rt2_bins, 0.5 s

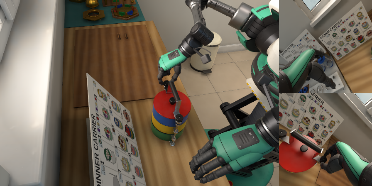R 507 -59 188, 0 2 -100, 100 -1 0, 12, tips 15 29 124, 16 66 126, 6 45 63, -10 42 56, -22 42 51. L 505 334 315, 0 0 -100, -100 0 0, 96, tips 15 12 123, 21 -106 124, 4 -106 125, -13 -107 122, -28 -104 102. Base. Camera 738 527 802, -14 -66 -74, -98 18 2

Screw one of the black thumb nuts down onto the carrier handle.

0 128 128 128 128 128 128 221 116 123 129 139 134 130 128 127 131 128 127 132 128 128 130 128 128 128 128 128 128 0 128 128 128 128 128 128 128 128 128 128 128 128 128 128 128 128 128 128
